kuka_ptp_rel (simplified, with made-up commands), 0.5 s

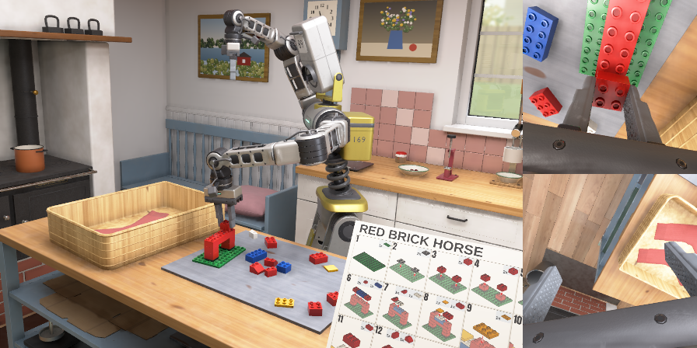R joints 156 4 -131 59 -22 106 -141, 400 -63 536, 0 0 -100, 0 100 0, 110. L joints 85 69 -98 96 92 -84 -93, 410 372 102, -12 -3 -99, 86 -51 -9, 30. Torso joints 466. Base. Camera 393 1793 618, -6 -97 -24, -100 5 3

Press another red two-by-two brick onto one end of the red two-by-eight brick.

R: PTP_REL {A1 -0.19, A2 -0.10, A3 -0.03, A4 -0.26, A5 -0.04, A6 0.07, A7 -0.09}
L: PTP_REL {A1 -0.27, A2 0.95, A3 -0.05, A4 1.77, A5 -0.90, A6 0.87, A7 0.89}
L: GRIP(20.6)
